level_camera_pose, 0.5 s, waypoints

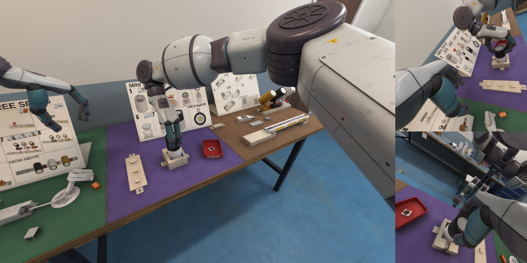R -100 339 455, 2 100 0, 38 -1 -92, 48, tips 21 23 153, 34 92 155, 9 91 154. L -409 226 400, 0 100 -1, -43 0 -90, 55, tips 22 -20 153, 33 -95 155, 9 -95 155. Base. Camera 1260, 0 56 83, 100 0 0
R475585364502600500538499408048t500500500i500500500m500500500 L398556350500600499457500410055t500500500i500500500m500500500 B500500500

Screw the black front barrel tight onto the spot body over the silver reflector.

R475584364500600499454499411033t503529493i498486497m500487496 Lm500499500
